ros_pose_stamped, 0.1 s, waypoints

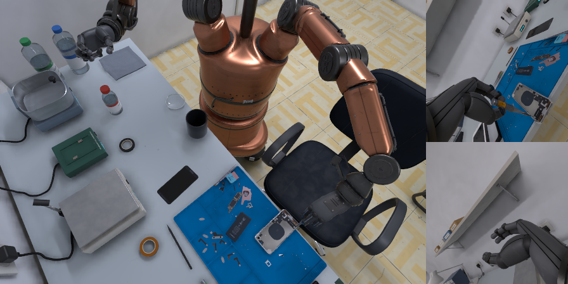R 464 -348 384, 79 60 15, 59 -80 12, 29, tips 13 18 105, 20 60 105, 5 60 105, -9 34 55. L 713 218 124, 22 -10 -97, -57 80 -21, 5, tips 7 -30 102, 18 -47 105, 5 -49 106, -8 -26 62. Camera 874 -42 793, -47 -3 -88, -13 99 3
right_pose: {position: {x: 0.4643, y: -0.3479, z: 0.3836}, orientation: {x: -0.604, y: -0.245, z: -0.732, w: 0.198}}
right_gripper: {position: 0.0295}
right_thumb: {thumb_x: 0.0128, thumb_y: 0.0181, thumb_z: 0.1046}
right_index: {index_x: 0.0202, index_y: 0.0599, index_z: 0.1053}
right_middle: {middle_x: 0.0050, middle_y: 0.0605, middle_z: 0.1055}
right_ring: {ring_x: -0.0085, ring_y: 0.0337, ring_z: 0.0551}
left_pose: {position: {x: 0.7131, y: 0.2185, z: 0.1239}, orientation: {x: -0.308, y: 0.944, z: -0.083, w: 0.088}}
left_gripper: {position: 0.0054}
left_thumb: {thumb_x: 0.0072, thumb_y: -0.0297, thumb_z: 0.1024}
left_index: {index_x: 0.0184, index_y: -0.0466, index_z: 0.1050}
left_middle: {middle_x: 0.0048, middle_y: -0.0487, middle_z: 0.1059}
left_ring: {ring_x: -0.0078, ring_y: -0.0260, ring_z: 0.0618}

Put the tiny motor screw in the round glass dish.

right_pose: {position: {x: 0.4642, y: -0.3480, z: 0.3838}, orientation: {x: -0.603, y: -0.247, z: -0.731, w: 0.200}}
right_gripper: {position: 0.0297}
right_thumb: {thumb_x: 0.0121, thumb_y: 0.0173, thumb_z: 0.1046}
right_index: {index_x: 0.0202, index_y: 0.0597, index_z: 0.1053}
right_middle: {middle_x: 0.0050, middle_y: 0.0607, middle_z: 0.1055}
right_ring: {ring_x: -0.0085, ring_y: 0.0338, ring_z: 0.0548}
left_pose: {position: {x: 0.7122, y: 0.2190, z: 0.1226}, orientation: {x: -0.306, y: 0.945, z: -0.083, w: 0.086}}
left_gripper: {position: 0.0000}
left_thumb: {thumb_x: 0.0095, thumb_y: -0.0354, thumb_z: 0.1009}
left_index: {index_x: 0.0178, index_y: -0.0422, index_z: 0.1035}
left_middle: {middle_x: 0.0048, middle_y: -0.0458, middle_z: 0.1047}
left_ring: {ring_x: -0.0080, ring_y: -0.0257, ring_z: 0.0617}
